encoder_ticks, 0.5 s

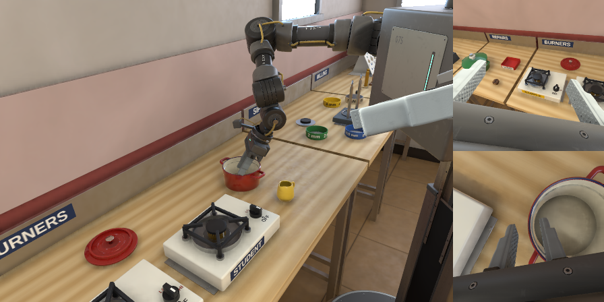R joints 94 20 -125 117 -60 -41 1, 519 -178 948, 49 -2 -87, 3 -100 4, 31. L joints 64 117 -42 143 -30 -6 -81, 412 447 1357, 93 -20 -31, -30 -89 -34, 110. Torso joints 843. Camera 536 711 1464, 3 -89 -45, -100 -1 -6
3115,2277,620,3376,1367,1587,2058,31,2780,3383,1567,3673,1711,1975,1132,110,843

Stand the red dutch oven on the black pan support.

3034,2286,627,3315,1414,1539,1977,31,2779,3383,1572,3672,1709,1977,1134,110,841
